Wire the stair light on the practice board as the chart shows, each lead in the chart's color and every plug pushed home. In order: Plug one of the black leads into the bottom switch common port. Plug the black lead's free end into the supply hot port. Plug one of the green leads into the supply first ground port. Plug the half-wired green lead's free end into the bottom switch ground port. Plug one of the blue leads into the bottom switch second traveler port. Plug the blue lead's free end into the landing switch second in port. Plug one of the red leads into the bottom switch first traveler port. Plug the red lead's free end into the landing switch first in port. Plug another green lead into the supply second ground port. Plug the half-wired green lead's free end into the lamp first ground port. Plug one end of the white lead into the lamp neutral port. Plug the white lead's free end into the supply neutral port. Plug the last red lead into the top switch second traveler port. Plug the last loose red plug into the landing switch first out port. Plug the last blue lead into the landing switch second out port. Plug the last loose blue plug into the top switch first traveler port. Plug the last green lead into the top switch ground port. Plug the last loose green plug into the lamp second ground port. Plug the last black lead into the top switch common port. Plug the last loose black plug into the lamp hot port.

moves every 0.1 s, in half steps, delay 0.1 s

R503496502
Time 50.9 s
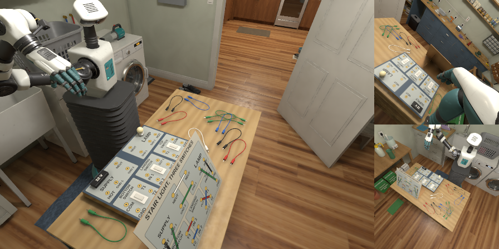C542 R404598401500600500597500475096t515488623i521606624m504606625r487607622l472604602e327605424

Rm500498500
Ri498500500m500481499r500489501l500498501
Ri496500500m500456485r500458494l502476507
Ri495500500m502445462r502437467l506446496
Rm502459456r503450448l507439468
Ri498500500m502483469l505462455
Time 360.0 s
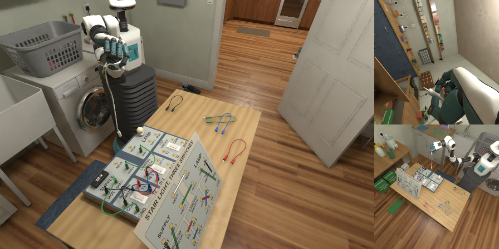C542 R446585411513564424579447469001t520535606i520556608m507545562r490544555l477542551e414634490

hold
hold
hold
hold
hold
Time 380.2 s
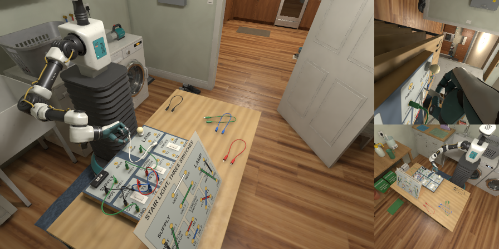C542 R438683423587547485517500599001t519535606i518557608m507545563r490544555l478542551e327652446

hold
hold
hold
R507516500492500502500
R513534499489498502500
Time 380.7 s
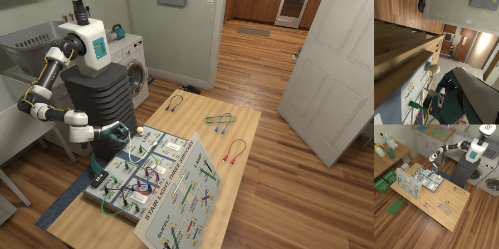C542 R439683423587547485517500599001t519535606i518557608m507545563r490544555l478542551e327652446

R512534501492498502500
R504524501
hold
R499500502
hold
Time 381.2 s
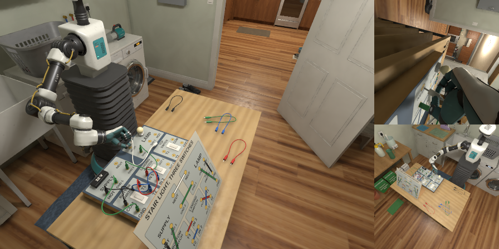C542 R440690422587547483516506599001t519535606i518557608m507545563r490544555l478542551e330658449

hold
R501498506
Rt500507496i501494497
R501500503
R501502503t500506496i501495497
R501502503t501506497
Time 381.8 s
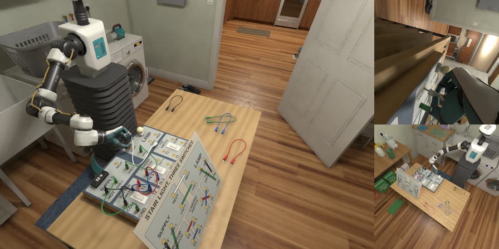C542 R440691422587547483516506599001t519535606i518557608m507545563r490544555l478542551e330659449

R498500503
hold
Ri501495498
R501498503
hold
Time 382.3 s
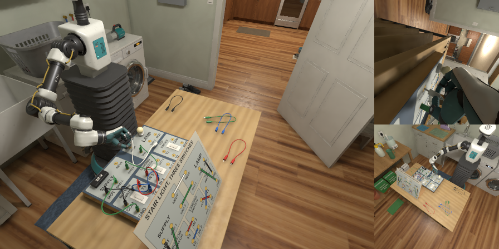C542 R440691422587547483516506599001t519535606i519557608m507545563r490544555l478542551e330659449

hold
R498498503501500503500
R496498502501500506500
R493498503500500507500t501507497i501494497
R493498503502500508500t501508496i501492496
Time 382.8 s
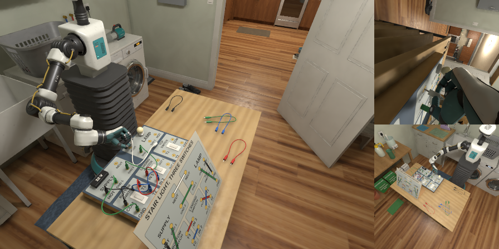C542 R440691422585549484516505599001t518535606i519557608m507545563r490544555l478542551e330659449

R493500503502500508500t501510495i502491495
R494500501500500507500t501511494i502490494
R496500502t502512493i503488493
Rt502513493
hold
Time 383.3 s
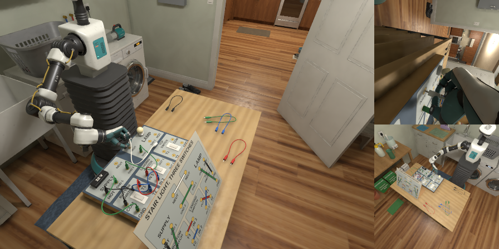C542 R438692423583554484515506599001t518535606i518557608m507545563r490544555l478542551e331658449

hold
R497504501t503517489i504483488r500499500
R494510501t503519488i504482487
R496514499t503520488i504480487
R498514499
R497516498
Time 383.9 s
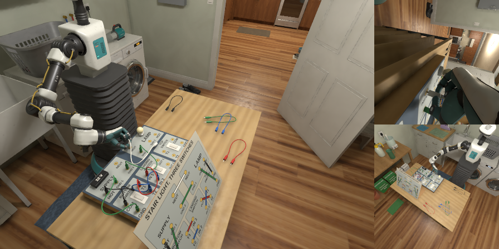C542 R438693423583554484515506599001t518535606i518557608m507545563r490543556l478542551e330659449

R497520498
R499522497
R499522497
R498520496
Rt505519489i505479485
